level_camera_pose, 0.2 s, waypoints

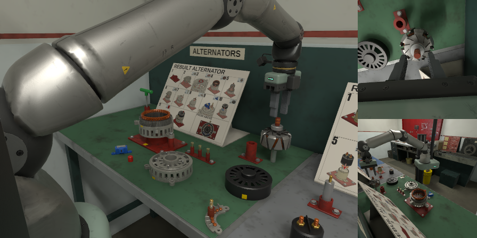R 305 230 740, 1 100 1, 83 -1 56, 40. Base. Camera 404, 0 32 95, 100 1 0
R576558435501600501583499556040 B500500500

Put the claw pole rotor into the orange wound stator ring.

R576563435500600500583500556040
